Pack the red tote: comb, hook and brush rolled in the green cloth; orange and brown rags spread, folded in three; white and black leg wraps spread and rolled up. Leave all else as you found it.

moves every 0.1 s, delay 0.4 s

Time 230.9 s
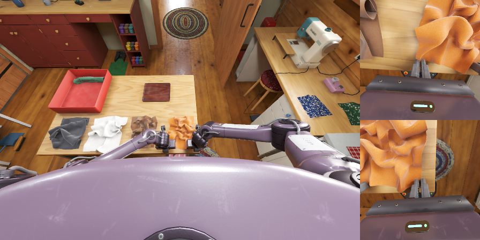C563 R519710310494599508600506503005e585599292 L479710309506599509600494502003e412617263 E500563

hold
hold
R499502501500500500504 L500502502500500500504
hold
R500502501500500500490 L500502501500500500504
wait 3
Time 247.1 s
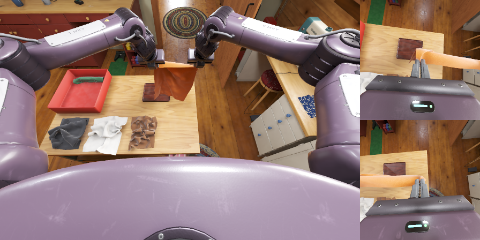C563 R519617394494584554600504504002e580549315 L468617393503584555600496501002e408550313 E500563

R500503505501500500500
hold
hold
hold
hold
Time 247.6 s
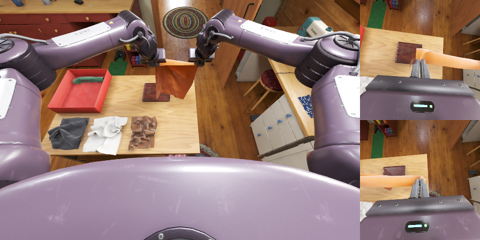C563 R520618399494582557600505504002e579551315 L469618397503582558600496502002e410551314 E500563

R500503502 L501503502
R500508496498500500500 L501508496498500500500
R500515489497500500500 L501515489497500500500
R500517486497500500500e512500496 L501517486497500500500
R501518486497500500500 L501517486497500500500
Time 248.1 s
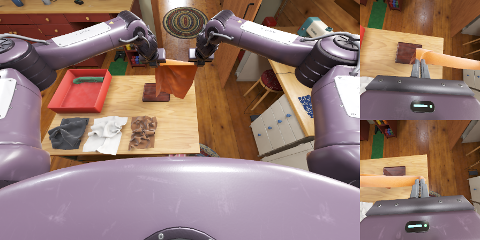C563 R520619398494582557600505504002e580551315 L469619397503582557600496502002e410552314 E500563

R500517487497500500500 L501517486497501500500
R501518487497500500500 L501518487497500500500
R501517487497500500500 L501517487497500500500
R501519486496500500500 L501518486497500500500
R500521483496500500500 L501521483496500500500
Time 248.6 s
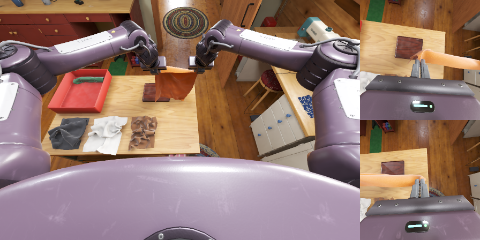C563 R520627391494585553600505504002e582553314 L469626389503585553600496501002e408555313 E500563

R500524479496500500500 L501525480496500500500e489505494
R501526477496500499500 L501526477496500500500e489504494
R501525478496500500500 L501525477496500500500e491506494
R500526477496500500500 L501526478496500500500e491507494
R501526478496500500500 L501527478496500500500
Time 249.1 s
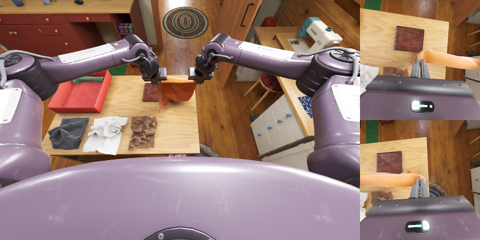C563 R520637381494588547600505504002e585558312 L470637379503588548600496502002e406559311 E500563

R501526478496500500500e508505495 L501526478496500499500
R501525478496500500500 L501526478496501499500
R501526477496500500500 L501526477496501500500
R500526477496500500500 L501525477496500500500
R500526478496500500500 L501525477496500500500
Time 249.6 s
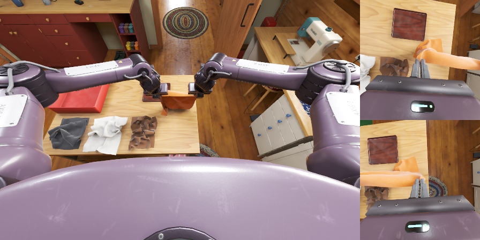C563 R520650367494591541600505503002e587563310 L470650366504591542600495502002e404564309 E500563

R501526478496500500500 L501526478496500500500
R501526477496499500500 L501526478496500500500e497507495
R501525477496500500500 L501526477495500500500e498506496
R501525478496500500500 L502525477496500500500
R501526477495500500500e504508495 L501526477496500500500
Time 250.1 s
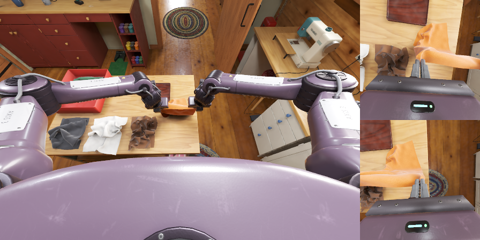C563 R521663354494594534600505503002e588569308 L470663353504594535600495502002e403570307 E500563

R501525477496500500500e503507495 L501525478496500499500
R501526477496500500500e503509494 L501526477496500499500
R500526477496500500500 L501526477496500500500
R501526477496500500500 L501526477496501500500
R501525477496500500500 L500525477496500500500
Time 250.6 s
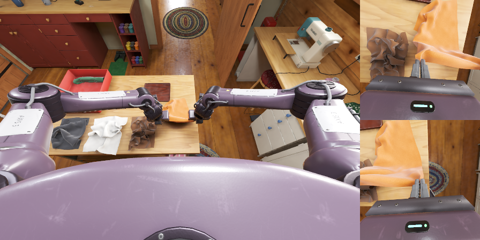C563 R521676341494596527600505503002e588575306 L471676339504596527600495502002e403576305 E500563

R501525477496499500500 L501525478496500500500
R501525478496499500500 L501525478496500500500e500510495
R501526477496500500500e500510495 L501526477496500500500e500509495
R500525477496500500500e499509495 L501525477496500500500e500510493
R501524478496500500500e500510494 L501524478496500500500e500510493
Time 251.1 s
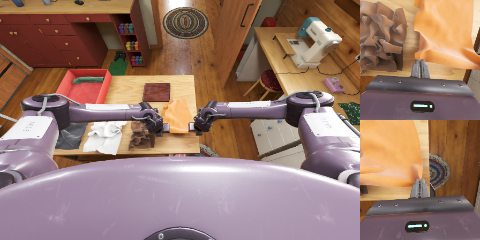C563 R521690327494598520600505503002e588582303 L471690326504598520600495502002e404583302 E500563

R501519482497500500500 L501519482497500499500
R500513487497500500500 L500513487498500500500
R500511490 L500511490498500500500
R500511491498500500500 L501511491497501500500
R500510490497500500500 L501511490497501500500
